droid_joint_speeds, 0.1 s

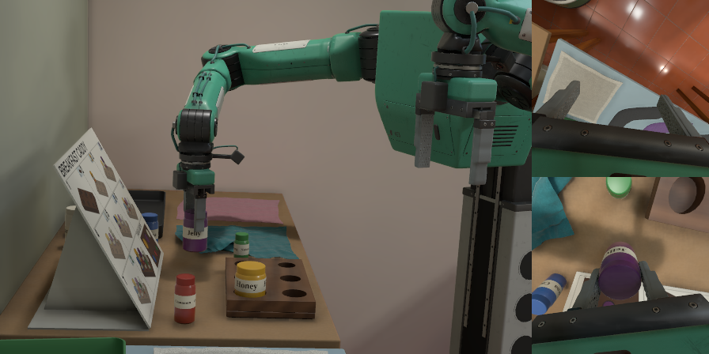R joints 79 48 -100 108 77 -75 62, 534 -225 102, 0 0 -100, -1 100 0, 52. L joints 130 87 -116 111 97 -102 25, 448 514 357, 0 0 -100, 0 100 0, 110. Torso joints 706. Base. Camera 1140 1409 547, -42 -89 -19, -91 42 4

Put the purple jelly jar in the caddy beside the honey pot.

[0.08, -0.37, 0.12, 0.15, 0.07, -0.23, 0.24, 0.57, 0.00, 0.00, 0.00, 0.00, 0.00, 0.00, 0.00, 0.00, 0.000, 0.000, 0.000, 0.00]
